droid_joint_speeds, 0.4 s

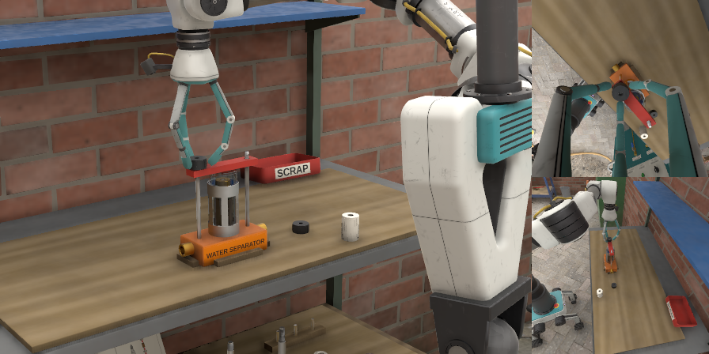R joints 125 24 -108 96 117 -83 147, 602 -49 208, -1 1 -100, 15 -99 -1, 40, tips 0 -27 199, 23 13 199, -23 13 199. Torso joints 287. Base. Camera -491 1066 637, 61 -74 -29, -77 -64 -1

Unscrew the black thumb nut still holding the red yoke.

[0.01, 0.00, -0.01, 0.01, 0.00, 0.00, 0.17, 0.91, 0.000, 0.010, 0.001, -0.018, -0.011, 0.000, 0.017, -0.009, 0.000, 0.000, 0.000, 0.000, 0.000]
